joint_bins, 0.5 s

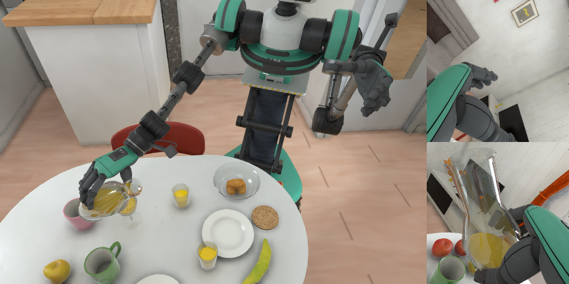R joints 75 13 -30 45 -9 -49 52, 835 -287 969, 49 -14 -86, 76 -41 51, 70, tips 22 4 125, 21 89 125, 4 88 126, -12 84 122, -27 83 109. L joints 44 2 5 130 14 -71 92, 570 192 1250, 70 -70 15, -71 -70 5, 96, tips 15 12 123, 21 -106 124, 4 -106 125, -13 -107 122, -28 -104 102. Torso joints 210. Camera 1109 88 1546, -67 -23 -70, -33 95 0

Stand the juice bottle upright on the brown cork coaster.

144 95 141 113 147 118 134 147 128 128 128 128 128 128 128 128 128 128 128 128 128 128 128 128 128 128 128 128 128 128 255 128 128 128 128 128 128 128 128 128 128 128 128 128 128 128 128
